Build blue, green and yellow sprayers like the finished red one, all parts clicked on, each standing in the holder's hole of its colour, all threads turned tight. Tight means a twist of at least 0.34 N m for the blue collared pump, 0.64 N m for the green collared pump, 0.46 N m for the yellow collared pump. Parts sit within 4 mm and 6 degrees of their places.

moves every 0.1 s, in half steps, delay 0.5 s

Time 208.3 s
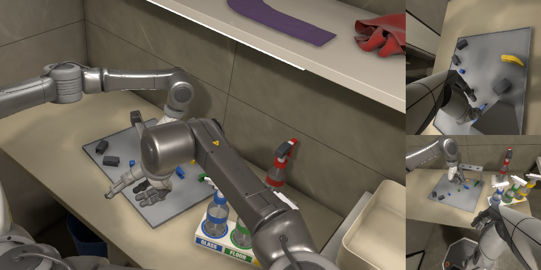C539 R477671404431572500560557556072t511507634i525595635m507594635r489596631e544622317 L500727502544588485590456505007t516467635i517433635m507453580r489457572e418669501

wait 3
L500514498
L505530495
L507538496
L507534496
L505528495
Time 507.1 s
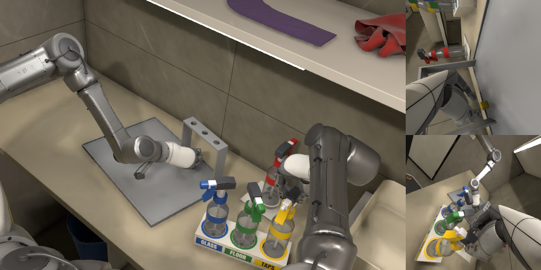C539 R573682421517597518425501566017t515531634i527564635m508565635r489547560e547633320 L515735506527554580405500531012t515469634i516430635m507453580r490457571e417650504

Lt500498500i500502500
Lt501495500i501505500
hold
Lt501495500i501505500
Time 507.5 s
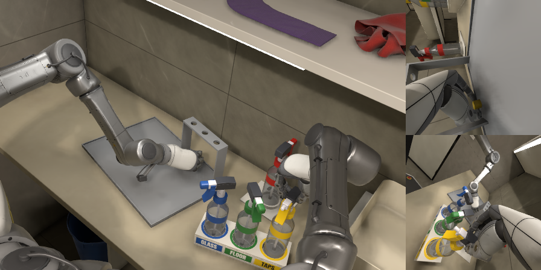C539 R573682421517597518425501566017t515531634i527564635m508565635r489547560e547633320 L516739509526554580405500531012t515469634i516430635m507453580r490457571e418654504

Rt507531488i496484493m498485493 Lt500496500i500505500
Rt508531488 Lt500501500i500501500
Rt508531488 Lt501491497i501510496m500500499r500500499
Rt508531488 Lt502480493i503520492m500500496r500500497
Rt508531488 Lt503472488i505526488
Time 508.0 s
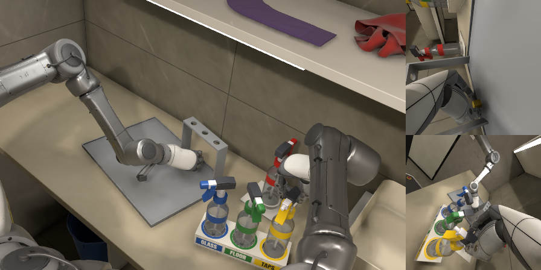C539 R573682421517597518425501566017t515531634i527564635m508565635r489547560e547633320 L516739509526554580405500531005t516465634i517434635m507453580r490457571e418654504

Rt508531488 Lt503473489i505524489m500500496r500500497
Rt508531488 Lt503473489i505525489m500500497r500500497
Lt503474490m500500497r500500497
Lt503473489m500500497r500500497
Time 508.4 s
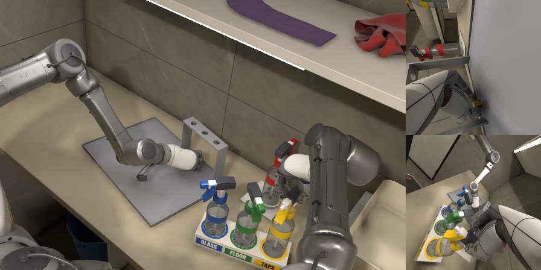C539 R573682421517597518425501566017t515531634i525564635m506565635r489547560e547633320 L516739509526554580405500531003t516464634i517437635m507453580r490457571e418654504

R496498499500498500500 L497496497t503472488i505526488m500500497r500499497
R494508499502490499500 L493478488t503471487i505527487m500500497r500499497
R493520496502482499500 L489456475498502500500t503471488m500500497r500499497
R493522494502480499500 L487434460497506495500t503471488i505528487m500500497e488456507
